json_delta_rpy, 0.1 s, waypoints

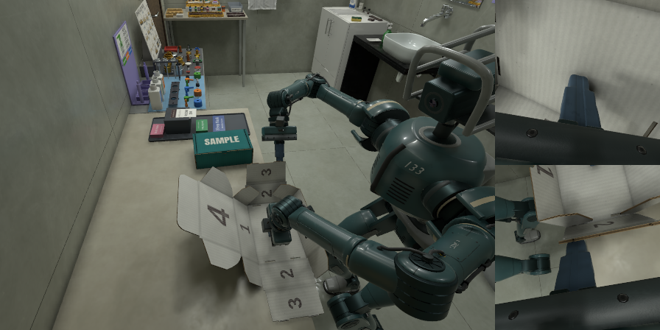R 407 -170 929, 4 59 -81, 100 1 5, 0. L 468 31 815, 3 -37 -93, 1 93 -37, 0. Base. Camera 637 527 1525, -13 -75 -65, -99 15 2

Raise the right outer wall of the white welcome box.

{"right": {"position": {"x": 21.5, "y": 64.6, "z": 39.0}, "rotation": {"roll": -14.9, "pitch": -4.7, "yaw": 11.9}}, "left": {"position": {"x": -1.0, "y": -0.4, "z": -9.9}, "rotation": {"roll": 0.4, "pitch": 0.3, "yaw": 0.0}}, "base": {"forward": -0.3, "left": 0.0, "turn_left": 0.0}}
